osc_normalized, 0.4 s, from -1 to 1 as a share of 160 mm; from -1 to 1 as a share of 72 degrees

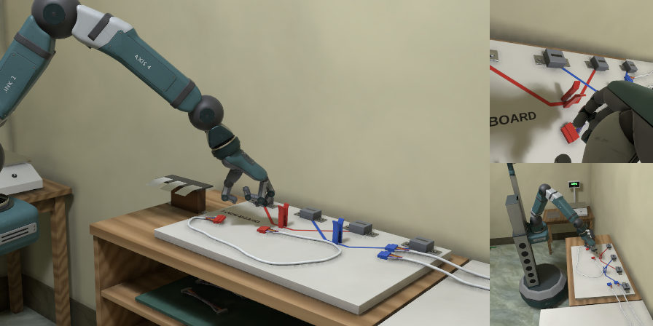R 426 -432 75, 3 15 -99, 48 -87 -12, 24, tips 16 20 107, 16 74 108, 6 43 74. Base. Camera -754 -1106 505, 84 48 -24, 50 -86 2

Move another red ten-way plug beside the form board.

[0.022, -0.095, -0.044, -0.281, 0.097, 0.348, 0.50, 0.000, 0.000, 0.000, 0.000, 0.000, 0.000, 0.000, 0.000, 0.000, 0.000, 0.000, 0.000]
